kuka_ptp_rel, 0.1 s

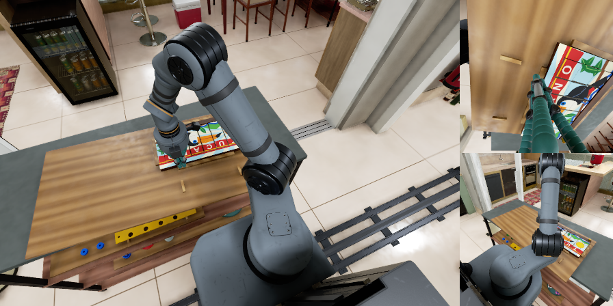R joints 18 -54 31 119 -9 34 -119, 474 141 67, 0 0 -100, 56 83 0, 3. Torso joints 824. Base. Camera 6 141 767, 52 -22 -82, -39 -92 0

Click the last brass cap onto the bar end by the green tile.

PTP_REL {A1 0.11, A2 -0.10, A3 0.96, A4 0.10, A5 0.32, A6 -1.25, A7 0.33}
GRIP(6.4)
